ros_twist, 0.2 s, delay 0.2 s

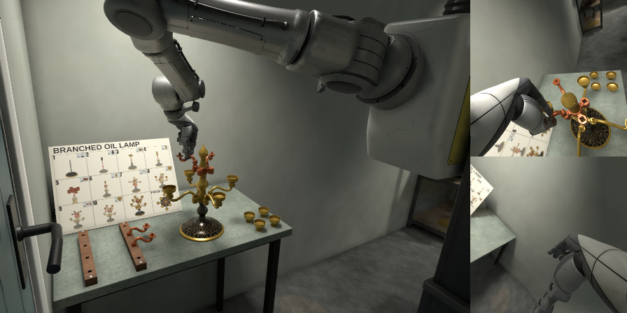R 585 -205 488, 0 -7 -100, 96 28 -2, 104, tips 9 -10 133, 25 112 135, 7 113 135, -11 113 131. L 577 398 268, -10 5 -99, -74 66 11, 0, tips 17 -41 134, 17 -61 135, 7 -49 68, -11 -46 60. Base. Camera -319 668 543, 86 -43 -28, -43 -90 5

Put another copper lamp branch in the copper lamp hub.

right_twist: {linear: {x: 0.000, y: 0.000, z: 0.000}, angular: {x: 0.00, y: 0.00, z: 0.00}}
right_gripper: {position: 0.104}
right_thumb: {thumb_x: 0.000, thumb_y: 0.000, thumb_z: 0.000}
right_index: {index_x: 0.000, index_y: 0.000, index_z: 0.000}
right_middle: {middle_x: 0.000, middle_y: 0.000, middle_z: 0.000}
right_ring: {ring_x: 0.000, ring_y: 0.000, ring_z: 0.000}
left_twist: {linear: {x: 0.002, y: -0.002, z: -0.015}, angular: {x: 0.07, y: -0.08, z: 0.00}}
left_gripper: {position: 0.000}
left_thumb: {thumb_x: 0.000, thumb_y: 0.000, thumb_z: 0.003}
left_index: {index_x: 0.000, index_y: 0.000, index_z: 0.000}
left_middle: {middle_x: 0.000, middle_y: 0.000, middle_z: 0.000}
left_ring: {ring_x: 0.000, ring_y: 0.000, ring_z: 0.000}
cmd_vel: {linear: {x: 0.000, y: 0.000}, angular: {z: 0.00}}
